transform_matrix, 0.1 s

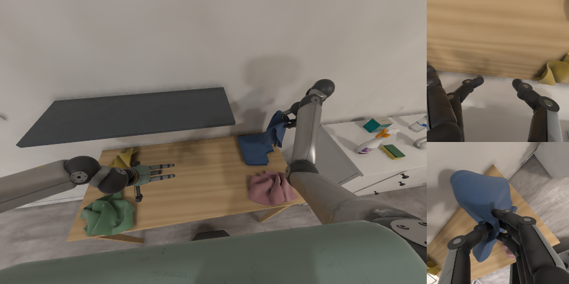R 637 -464 259, 20 10 -97, -59 -78 -20, 5, tips 0 -16 143, 23 -2 144, 0 7 148, -23 -3 145. L 447 244 203, 51 -10 -85, 5 99 -9, 50, tips 0 35 145, 23 -102 130, 0 -33 147, -23 -102 129. Base. Head -6 52. Camera 130 -8 803, 61 -6 -79, -10 -99 0
right matrix: 0.782 -0.591 0.198 0.637 -0.616 -0.781 0.102 -0.464 0.094 -0.202 -0.975 0.259; gripper: 0.005; thumb: 0.000 -0.016 0.143; index: 0.023 -0.002 0.144; middle: 0.000 0.007 0.148; ring: -0.023 -0.003 0.145
left matrix: -0.857 0.048 0.513 0.447 -0.006 0.995 -0.103 0.244 -0.515 -0.091 -0.852 0.203; gripper: 0.050; thumb: 0.000 0.035 0.145; index: 0.023 -0.102 0.130; middle: 0.000 -0.033 0.147; ring: -0.023 -0.102 0.129
base: 0.000 0.000 0.000
head: -0.105 0.908

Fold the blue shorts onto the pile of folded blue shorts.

right matrix: 0.723 -0.631 0.281 0.631 -0.682 -0.717 0.143 -0.463 0.111 -0.295 -0.949 0.259; gripper: 0.000; thumb: 0.000 0.007 0.132; index: 0.023 -0.009 0.140; middle: 0.000 -0.011 0.139; ring: -0.023 -0.011 0.140
left matrix: -0.857 0.048 0.513 0.447 -0.007 0.995 -0.104 0.244 -0.515 -0.092 -0.852 0.203; gripper: 0.051; index: 0.023 -0.103 0.129; ring: -0.023 -0.103 0.129
head: -0.103 0.906
